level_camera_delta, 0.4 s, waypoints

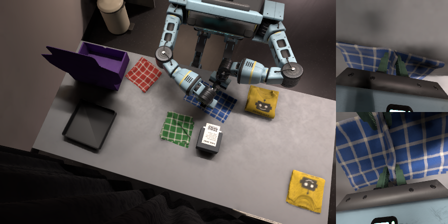R 171 1328 464, 9 99 13, 84 -1 -55, 19. L 232 1327 555, -12 97 -19, 84 0 -55, 20. Base. Camera 2142, -4 95 30, 100 4 0

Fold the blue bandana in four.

R500503500501499501491 L501503500500500500490 B500500500
